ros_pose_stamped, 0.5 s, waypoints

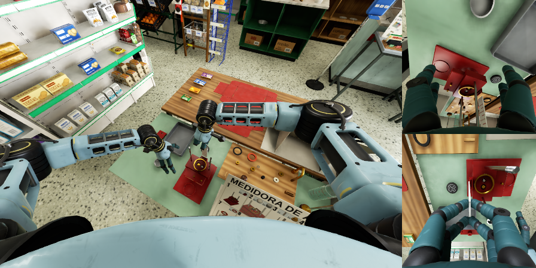R 440 -15 242, 4 6 -100, -87 49 0, 0, tips 18 -5 130, 19 8 131, -19 5 131, -19 -6 131. L 397 138 160, -2 -26 -97, 100 -6 0, 112, tips 19 66 131, 19 -66 131, -19 -66 131, -19 66 131. Base. Camera 125 -1 801, 55 -1 -84, -2 -100 0
right_pose: {position: {x: 0.4398, y: -0.0147, z: 0.2417}, orientation: {x: -0.504, y: 0.863, z: 0.018, w: 0.032}}
right_gripper: {position: 0.0000}
right_thumb: {thumb_x: 0.0185, thumb_y: -0.0053, thumb_z: 0.1303}
right_index: {index_x: 0.0186, index_y: 0.0082, index_z: 0.1309}
right_middle: {middle_x: -0.0186, middle_y: 0.0050, middle_z: 0.1312}
right_ring: {ring_x: -0.0186, ring_y: -0.0056, ring_z: 0.1312}
left_pose: {position: {x: 0.3972, y: 0.1381, z: 0.1601}, orientation: {x: 0.722, y: 0.680, z: -0.095, w: 0.088}}
left_gripper: {position: 0.1117}
left_thumb: {thumb_x: 0.0186, thumb_y: 0.0661, thumb_z: 0.1310}
left_index: {index_x: 0.0186, index_y: -0.0661, index_z: 0.1310}
left_middle: {middle_x: -0.0186, middle_y: -0.0661, middle_z: 0.1310}
left_ring: {ring_x: -0.0186, ring_y: 0.0661, ring_z: 0.1310}
base: {forward: 0.0000, left: 0.0000, turn_left: 0.000}

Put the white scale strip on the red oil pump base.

right_pose: {position: {x: 0.4335, y: -0.0163, z: 0.2298}, orientation: {x: -0.500, y: 0.865, z: 0.022, w: 0.034}}
right_thumb: {thumb_x: 0.0185, thumb_y: 0.0066, thumb_z: 0.1245}
right_index: {index_x: 0.0186, index_y: -0.0105, index_z: 0.1208}
right_middle: {middle_x: -0.0186, middle_y: -0.0148, middle_z: 0.1200}
right_ring: {ring_x: -0.0186, ring_y: 0.0144, ring_z: 0.1201}
left_pose: {position: {x: 0.3973, y: 0.1383, z: 0.1600}, orientation: {x: 0.722, y: 0.680, z: -0.094, w: 0.087}}
base: {forward: 0.0001, left: 0.0000, turn_left: 0.000}
